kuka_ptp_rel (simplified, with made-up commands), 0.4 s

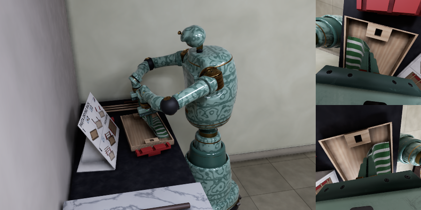R joints 81 39 -85 107 120 -113 11, 424 -161 120, -15 -1 -99, -99 -7 15, 2. L joints 85 30 -91 107 119 -106 24, 407 99 121, -15 -1 -99, 99 7 -15, 2. Torso joints 318. Base. Camera 649 1767 1002, -16 -90 -41, -98 19 -3

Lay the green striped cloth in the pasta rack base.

R: PTP_REL {A1 -2.66, A2 -7.32, A3 0.35, A4 -18.13, A5 1.72, A6 -1.16, A7 -10.09}
R: GRIP(0.0)
L: PTP_REL {A1 -4.82, A2 -4.72, A3 2.44, A4 -16.72, A5 2.14, A6 -2.06, A7 -11.35}
L: GRIP(0.4)
